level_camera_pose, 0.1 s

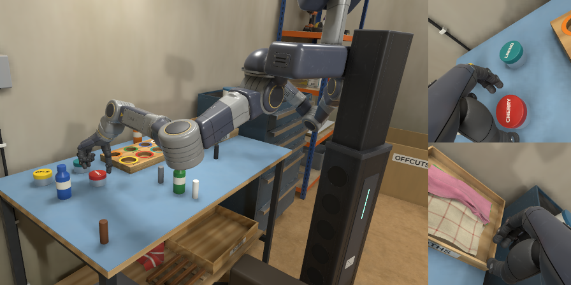R 140 334 1480, -8 99 12, -76 -13 64, 24, tips 15 27 124, 21 66 125, 4 66 125, -12 67 122, -27 69 109. L -358 438 923, 0 100 0, 93 0 -36, 73, tips 15 -3 124, 23 -91 126, 6 -91 125, -10 -40 66, -21 -39 60. Base. Camera 501, 2 33 94, 100 -7 0
R535583620492599512424487564024t500500500i500500500m500500500r500500500l500500500 L410610481500600500593500464073t500500500i500500500m500500500r500500500l500500500 B500500500

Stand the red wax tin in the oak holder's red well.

R535583620492599511424487564024 L410612481500600500593500464074t500501500i500499500m500499500r500500501l500500501
